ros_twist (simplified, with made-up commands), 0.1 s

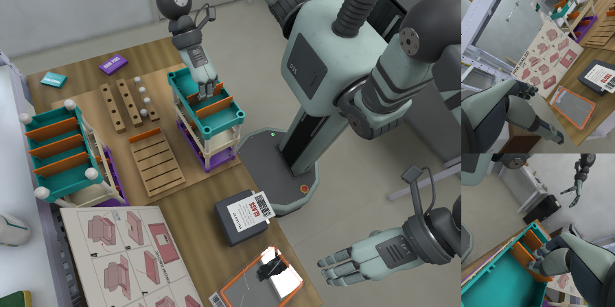R 422 -4 1068, -2 3 -100, -14 99 3, 1, tips 12 31 105, 17 44 106, 3 44 105, -10 45 102. L 341 447 1118, 0 0 -100, -100 0 0, 81, tips 13 10 103, 18 -89 104, 3 -89 105, -11 -90 102. Base. Camera 575 385 1576, -24 -37 -90, -91 41 8

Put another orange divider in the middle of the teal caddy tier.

right_twist: {linear: {x: 0.000, y: 0.000, z: 0.000}, angular: {x: 0.00, y: 0.00, z: 0.00}}
right_gripper: {position: 0.003}
right_thumb: {thumb_x: -0.002, thumb_y: -0.012, thumb_z: 0.003}
right_index: {index_x: 0.000, index_y: 0.007, index_z: 0.011}
right_middle: {middle_x: -0.001, middle_y: 0.013, middle_z: 0.002}
right_ring: {ring_x: 0.000, ring_y: 0.011, ring_z: 0.000}
left_twist: {linear: {x: 0.000, y: 0.000, z: 0.000}, angular: {x: 0.00, y: 0.00, z: 0.00}}
left_gripper: {position: 0.081}
left_thumb: {thumb_x: 0.000, thumb_y: 0.000, thumb_z: 0.000}
left_index: {index_x: 0.000, index_y: 0.000, index_z: 0.000}
left_middle: {middle_x: 0.000, middle_y: 0.000, middle_z: 0.000}
left_ring: {ring_x: 0.000, ring_y: 0.000, ring_z: 0.000}
cmd_vel: {linear: {x: 0.000, y: 0.000}, angular: {z: 0.00}}
